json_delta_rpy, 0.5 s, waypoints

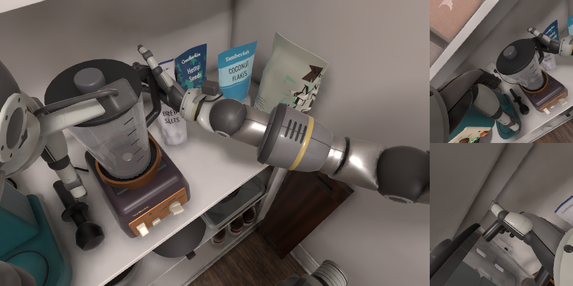R 696 133 321, 33 93 15, 94 -34 5, 0, tips 68 67 60, 18 59 95, 4 76 98, -10 70 95, -28 88 86. L 537 262 399, 0 0 -100, -100 0 0, 81, tips 13 10 103, 18 -89 104, 3 -89 105, -11 -90 102, -24 -88 86. Camera 312 223 652, 45 -36 -82, -61 -79 1

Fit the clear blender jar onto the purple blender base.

{"right": {"position": {"x": 0.0, "y": -16.9, "z": 0.1}, "rotation": {"roll": 0.1, "pitch": 0.0, "yaw": 0.0}, "thumb": {"thumb_x": -0.1, "thumb_y": 0.0, "thumb_z": 0.1}, "index": {"index_x": -0.7, "index_y": 8.3, "index_z": 6.4}, "middle": {"middle_x": 0.0, "middle_y": 10.0, "middle_z": 4.9}, "ring": {"ring_x": 0.0, "ring_y": 9.9, "ring_z": 4.9}, "little": {"little_x": -0.2, "little_y": 1.7, "little_z": -1.1}}}
